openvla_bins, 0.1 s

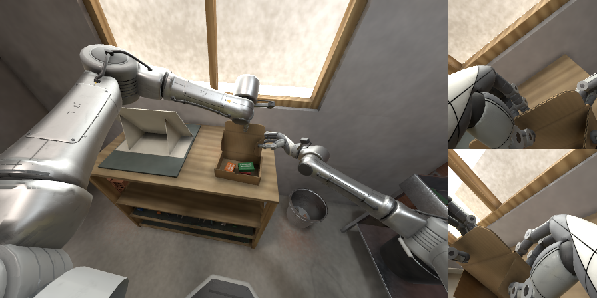R 172 -32 702, -96 10 27, 13 -67 73, 26, tips 15 28 133, 29 71 134, 5 69 135, -12 67 131. L 99 -100 677, 0 74 68, -14 67 -73, 17, tips 16 -33 133, 25 -66 135, 6 -66 134, -11 -66 131. Base. Head 10 43. Camera 1397, 0 -73 -68

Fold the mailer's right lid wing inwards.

134 130 127 128 128 128 134 127 124 128 127 130 128 128 131 129 128 132 128 135 126 125 128 128 128 65 128 128 129 128 128 128 128 128 128 128 128 128 128 128 128 128 128
